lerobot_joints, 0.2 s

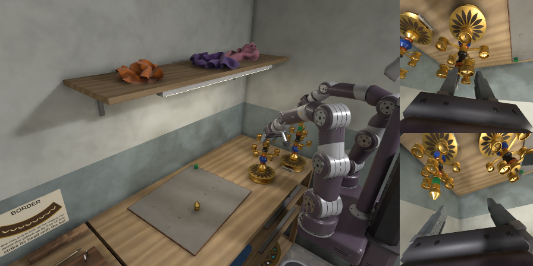R joints 15 -19 -6 121 1 47 -1, 372 -271 378, 59 -15 -79, 25 97 0, 94. L joints -36 5 1 114 0 23 0, 427 -74 271, 49 -35 -79, 58 81 0, 40. Torso joints 595. Base. Camera -61 1011 843, 60 -67 -43, -74 -67 2
{"right_j1.pos": 15.1, "right_j2.pos": -18.9, "right_j3.pos": -6.3, "right_j4.pos": 120.8, "right_j5.pos": 0.8, "right_j6.pos": 46.6, "right_j7.pos": -1.0, "right_grip.pos": 100, "left_j1.pos": -35.7, "left_j2.pos": 4.8, "left_j3.pos": 0.6, "left_j4.pos": 114.1, "left_j5.pos": -0.2, "left_j6.pos": 23.2, "left_j7.pos": 0.4, "left_grip.pos": 43, "t1.pos": 595.3, "forward.pos": 0.0, "left.pos": 0.0, "turn_left.pos": 0.0}

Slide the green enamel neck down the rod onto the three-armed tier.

{"right_j1.pos": 15.1, "right_j2.pos": -18.9, "right_j3.pos": -6.3, "right_j4.pos": 120.8, "right_j5.pos": 0.8, "right_j6.pos": 46.6, "right_j7.pos": -1.0, "right_grip.pos": 100, "left_j1.pos": -35.6, "left_j2.pos": 4.5, "left_j3.pos": 0.2, "left_j4.pos": 113.6, "left_j5.pos": 0.0, "left_j6.pos": 24.3, "left_j7.pos": 0.1, "left_grip.pos": 43, "t1.pos": 595.4, "forward.pos": 0.0, "left.pos": 0.0, "turn_left.pos": 0.0}
